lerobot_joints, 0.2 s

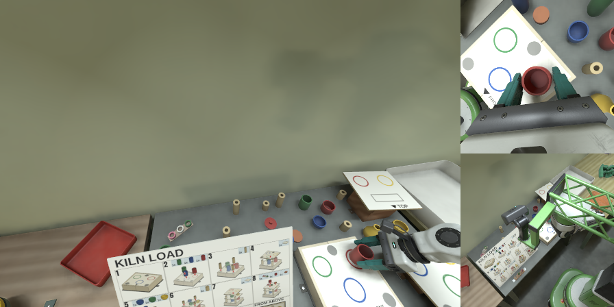R joints 119 62 -113 87 -87 62 -85, 574 -302 866, 32 38 -87, 77 -64 0, 58. Torso joints 554. Base. Camera 522 168 1483, 71 -23 -67, -31 -95 0
{"j1.pos": 119.3, "j2.pos": 61.6, "j3.pos": -112.8, "j4.pos": 86.8, "j5.pos": -86.9, "j6.pos": 62.0, "j7.pos": -85.0, "grip.pos": 62, "t1.pos": 554.4, "forward.pos": 0.0, "left.pos": 0.0, "turn_left.pos": 0.0}

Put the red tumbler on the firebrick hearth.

{"j1.pos": 119.3, "j2.pos": 61.7, "j3.pos": -112.8, "j4.pos": 86.8, "j5.pos": -86.9, "j6.pos": 61.9, "j7.pos": -84.9, "grip.pos": 66, "t1.pos": 554.4, "forward.pos": 0.0, "left.pos": 0.0, "turn_left.pos": 0.0}
